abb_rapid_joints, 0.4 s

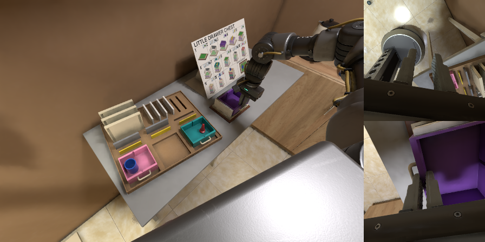R joints 97 61 -121 87 -64 4 11, 490 -524 74, 2 0 -100, 96 27 2, 7. L joints 150 52 -135 126 -76 31 -147, 400 385 347, 0 0 -100, 87 -50 0, 26. Torso joints 831. Base. Camera 118 -31 649, 55 -26 -79, -42 -91 0
T_ROB_R: MoveAbsJ [96.9,61.1,-121.3,87.3,-64.0,4.3,10.5], vmax, fine, tool0;
T_ROB_R: g_MoveTo 7.3;
T_ROB_L: MoveAbsJ [150.2,52.0,-134.6,125.6,-76.4,30.9,-146.6], vmax, fine, tool0;
T_ROB_L: g_MoveTo 25.8;
Set_torso [830.6];
Set_base [0.0,0.0,0.0];

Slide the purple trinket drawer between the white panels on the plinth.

T_ROB_R: MoveAbsJ [95.5,60.2,-121.4,85.9,-63.3,4.6,10.2], vmax, fine, tool0;
T_ROB_R: g_MoveTo 0.0;
T_ROB_L: MoveAbsJ [150.2,52.0,-134.6,125.6,-76.4,31.0,-146.6], vmax, fine, tool0;
